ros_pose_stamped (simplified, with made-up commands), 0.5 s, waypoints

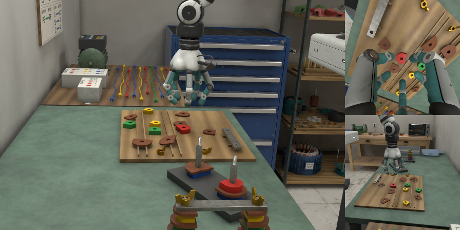R 513 -114 118, 0 1 -100, 94 -35 -1, 64, tips 0 -44 147, 36 -12 146, 22 31 146, -22 31 146, -36 -12 146. Base. Camera 671 1071 451, -9 -95 -31, -100 9 4
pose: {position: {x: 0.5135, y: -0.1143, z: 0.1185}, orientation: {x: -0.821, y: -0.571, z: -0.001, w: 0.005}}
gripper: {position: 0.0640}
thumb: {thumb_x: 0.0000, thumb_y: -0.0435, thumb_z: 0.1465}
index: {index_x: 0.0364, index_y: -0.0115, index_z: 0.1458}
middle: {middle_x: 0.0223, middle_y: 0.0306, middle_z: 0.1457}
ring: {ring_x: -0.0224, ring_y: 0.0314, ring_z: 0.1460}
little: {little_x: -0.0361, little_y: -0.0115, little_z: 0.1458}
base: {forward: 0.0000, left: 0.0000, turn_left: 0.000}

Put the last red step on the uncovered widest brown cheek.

pose: {position: {x: 0.5157, y: -0.1278, z: 0.0778}, orientation: {x: -0.827, y: -0.563, z: 0.001, w: -0.001}}
gripper: {position: 0.0645}
thumb: {thumb_x: 0.0000, thumb_y: -0.0405, thumb_z: 0.1471}
index: {index_x: 0.0382, index_y: -0.0122, index_z: 0.1467}
middle: {middle_x: 0.0235, middle_y: 0.0322, middle_z: 0.1467}
ring: {ring_x: -0.0238, ring_y: 0.0327, ring_z: 0.1469}
little: {little_x: -0.0386, little_y: -0.0121, little_z: 0.1466}
